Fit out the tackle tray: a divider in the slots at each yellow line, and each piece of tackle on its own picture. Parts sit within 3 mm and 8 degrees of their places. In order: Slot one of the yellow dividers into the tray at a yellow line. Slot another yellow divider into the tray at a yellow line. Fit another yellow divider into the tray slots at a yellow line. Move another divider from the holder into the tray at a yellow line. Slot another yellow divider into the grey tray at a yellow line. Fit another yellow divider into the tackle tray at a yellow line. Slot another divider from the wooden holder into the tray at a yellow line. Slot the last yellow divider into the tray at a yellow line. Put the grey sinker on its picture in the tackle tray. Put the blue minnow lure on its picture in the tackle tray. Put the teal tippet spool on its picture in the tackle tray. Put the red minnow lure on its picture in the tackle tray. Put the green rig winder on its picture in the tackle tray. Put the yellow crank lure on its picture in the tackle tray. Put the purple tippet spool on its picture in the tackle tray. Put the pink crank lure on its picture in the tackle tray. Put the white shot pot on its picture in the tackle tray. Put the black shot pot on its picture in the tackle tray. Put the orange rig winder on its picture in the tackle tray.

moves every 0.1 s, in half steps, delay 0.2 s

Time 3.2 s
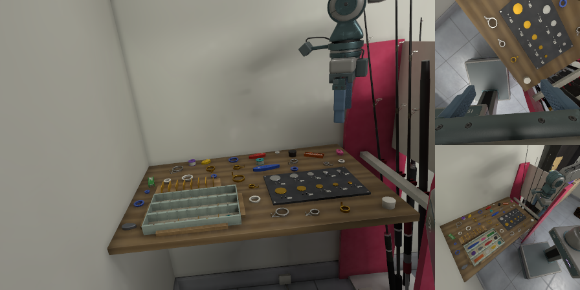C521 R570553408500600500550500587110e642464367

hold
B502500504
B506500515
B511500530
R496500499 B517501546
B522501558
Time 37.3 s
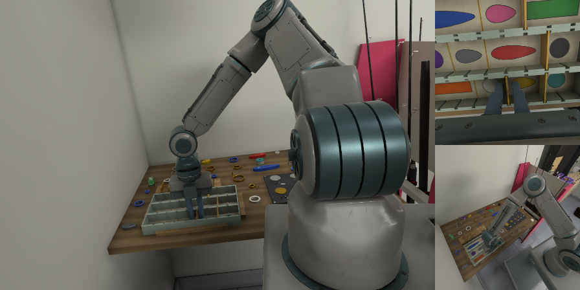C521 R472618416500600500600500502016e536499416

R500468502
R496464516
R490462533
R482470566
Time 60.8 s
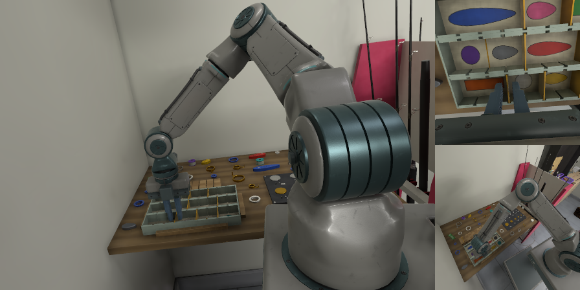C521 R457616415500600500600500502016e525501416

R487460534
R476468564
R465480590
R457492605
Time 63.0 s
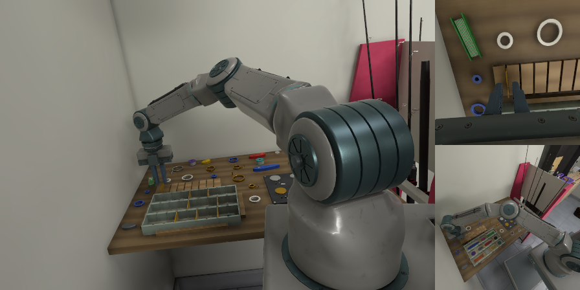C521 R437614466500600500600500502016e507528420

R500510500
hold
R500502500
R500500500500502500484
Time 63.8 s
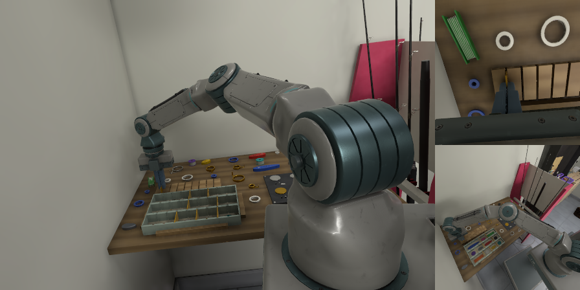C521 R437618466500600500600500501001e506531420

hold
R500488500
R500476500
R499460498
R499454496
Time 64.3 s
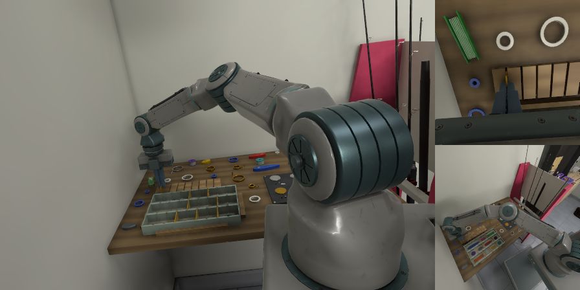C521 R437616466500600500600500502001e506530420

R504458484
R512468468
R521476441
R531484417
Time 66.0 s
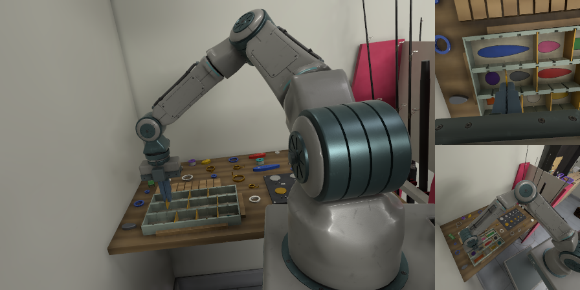C521 R450610430500600500600500502001e524504418

R496510501
R498510500
R498512500
R498512500
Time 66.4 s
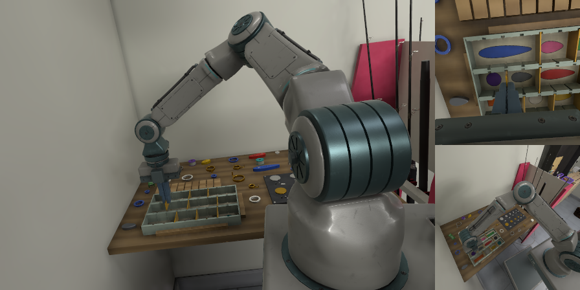C521 R449612430500600500600500502001e523505418

R500512500
R500512498
R500512498
R500512500
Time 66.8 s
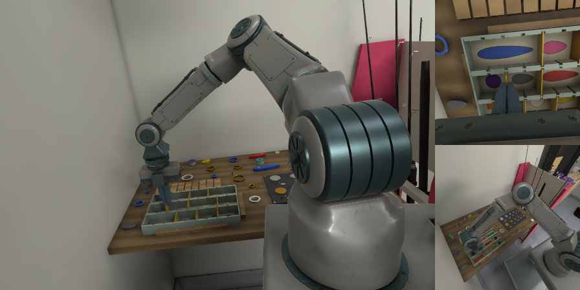C521 R449614430500600500600500502001e522507418

R500512500
R500512500
R500512500
R500510500500500500515
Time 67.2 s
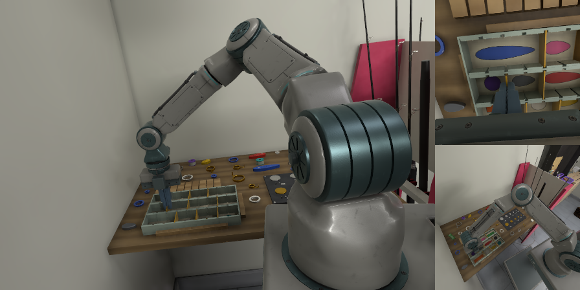C521 R449617429500600500600500502001e521509419

R500506500
hold
hold
hold
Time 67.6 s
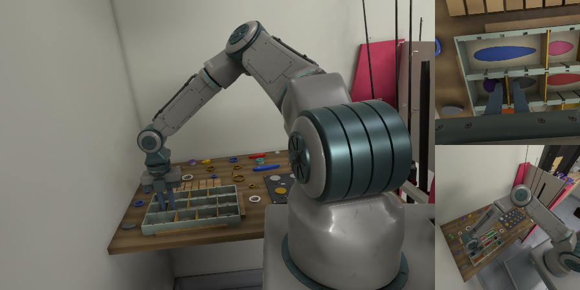C521 R449618430500600500600500502016e521510419

hold
R500492500
R500484500
R500474500
R500470500500498500500
R494466499502488500500
R487468495506476500500
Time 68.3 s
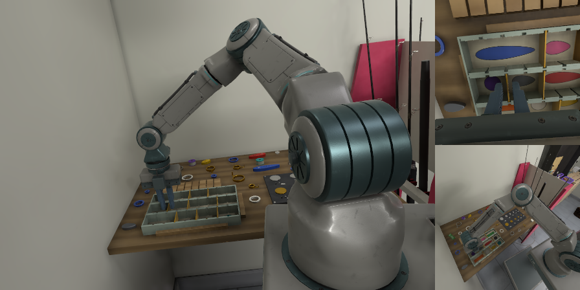C521 R449615430500600500600500502016e522507418

R471474491510456500500
R456482485516438504521
R449492483517426506500
R447496481516422510500
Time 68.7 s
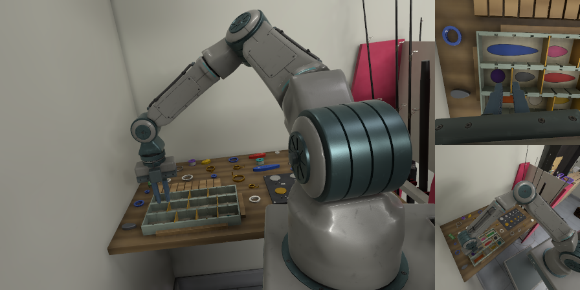C521 R446609429499600504598500520016e521504417

R445502480514422512500
R445504480513422514500
R444508478513422516500
R446510476510424517500
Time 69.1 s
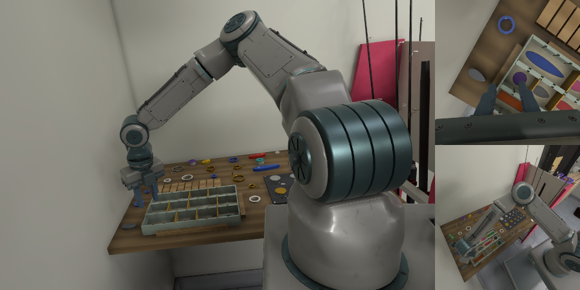C521 R434608424486598513568500573037e518506417

R452512478506430516500
R457510481502440515500
R470508486501456511500e498526508
R482506489500472506500e492500498
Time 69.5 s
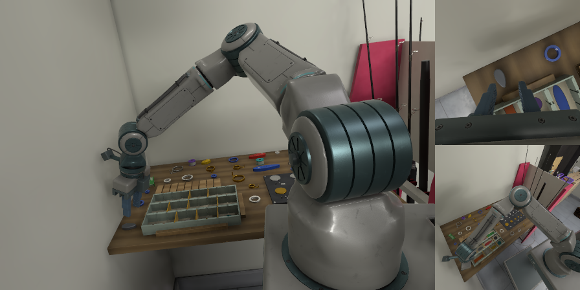C521 R423610419469595507521500598037e519514420

R491502494501486504500
hold
R500500500
R500500500
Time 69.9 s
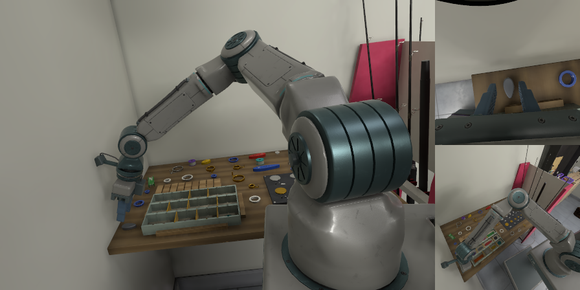C521 R419611417464593501503500600037e518514420

R498502500
R500512500500496500500
R500526500500492500497
R500540502
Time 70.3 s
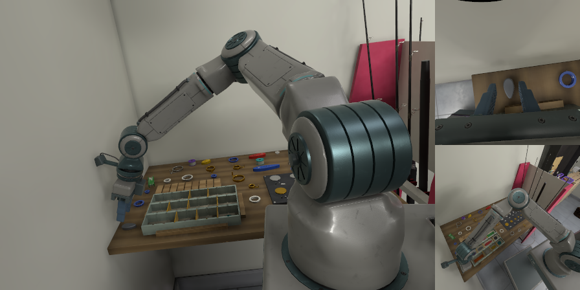C521 R419611417464593501503500600037e518515420

R498544501500496500497
R498534500
R500520500
R502508499
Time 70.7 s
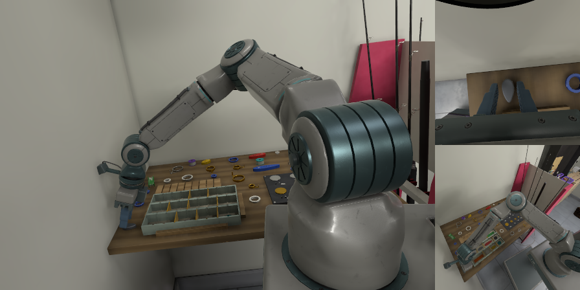C521 R419620418464593500499500600031e516521421

hold
hold
R500500502500500500497
R500500502500500500496
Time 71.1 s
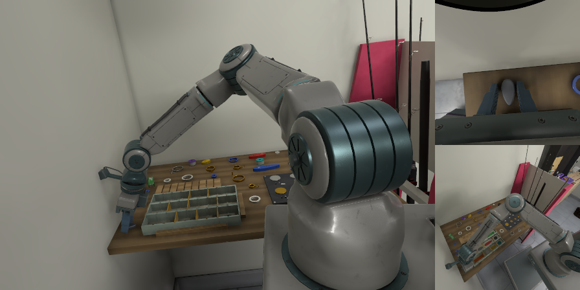C521 R419621417464593500499500600031e516521421

hold
R500498500500500500497
hold
R500500500500500500497
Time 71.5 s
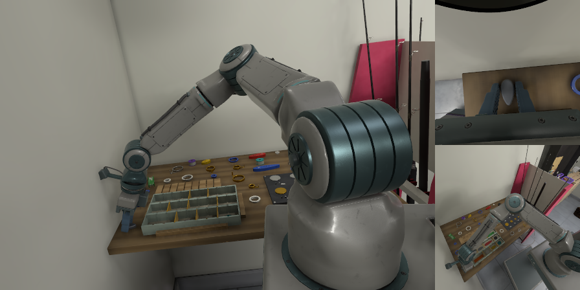C521 R419621418464593500499500600024e516521421

hold
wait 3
R500488500
R500476500
R500460500
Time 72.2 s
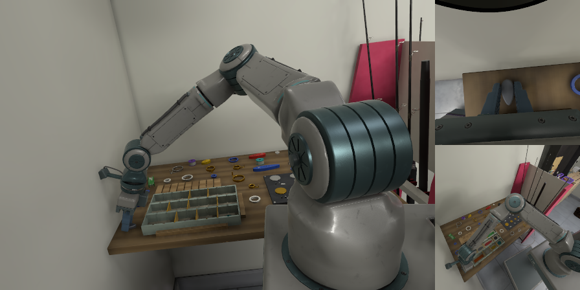C521 R419621418464593500499500600022e516521421

R504454501
R515454506
R533462510
R561472519
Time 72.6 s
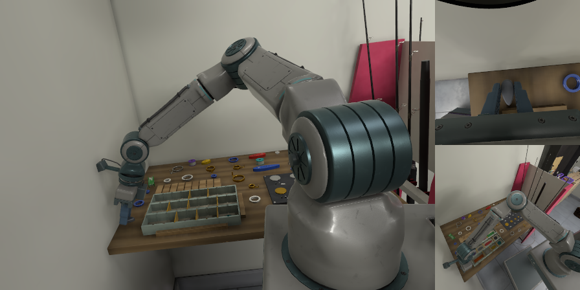C521 R419613418464593500499500600022e519515420

R586482528
R601494533
R605506532
R596514530
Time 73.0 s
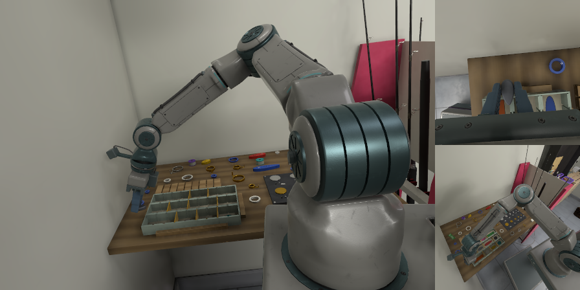C521 R434608423464593500499500600022e535511421

R582518525500498500500
R557516518
R536512511
R515506506
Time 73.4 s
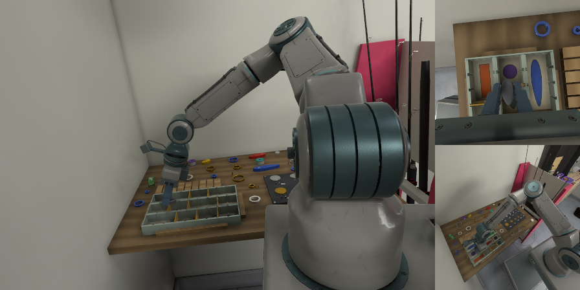C521 R453611429464593500498500600022e550511420

R504502501
hold
hold
R500504500
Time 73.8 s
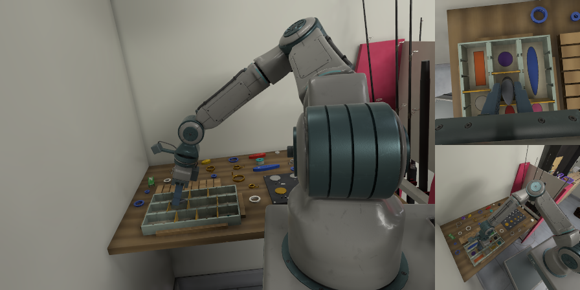C521 R456612430464593499498500600022e552512420

R500512500
R500522500
R500530500
R500530500
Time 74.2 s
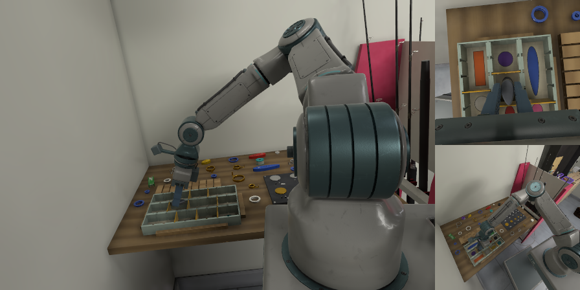C521 R456613430464593500498500600022e552512420

R500526500
R502518499
R502510500500500500503
hold
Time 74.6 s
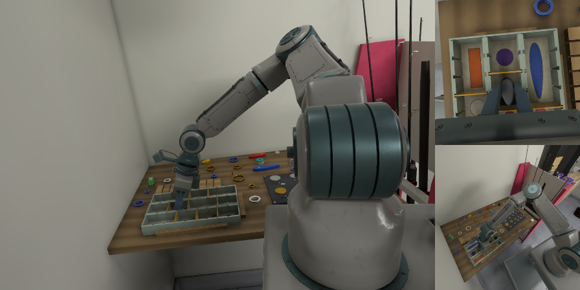C521 R456620430464593499498500600022e550516421

hold
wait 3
R500500500500500500497
hold
R500500500500500500497
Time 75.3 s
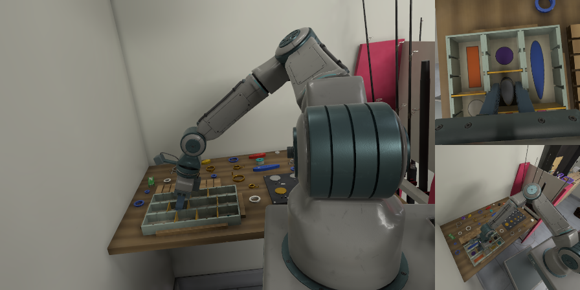C521 R456620430464593499498500600025e550517422

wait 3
R500498500
R498494500
R496496499
R495498497
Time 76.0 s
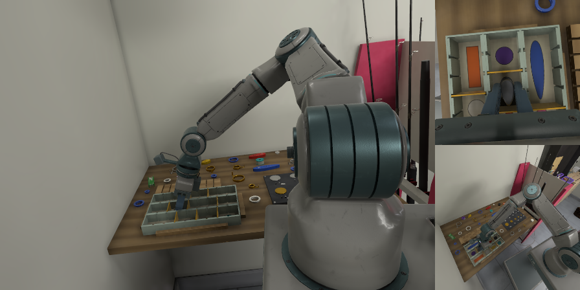C521 R456620430464593499498500600022e550516421

R497502497
R498504500500500500503
hold
R500502500
